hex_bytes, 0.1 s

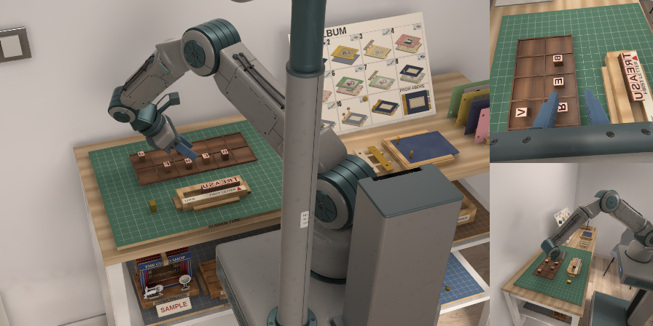R -147 1027 1429, 62 75 21, 33 -1 -94, 38. Base. Camera 1932, 0 60 80, 100 1 0

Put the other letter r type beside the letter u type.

7D57C982F800800800A80800800800
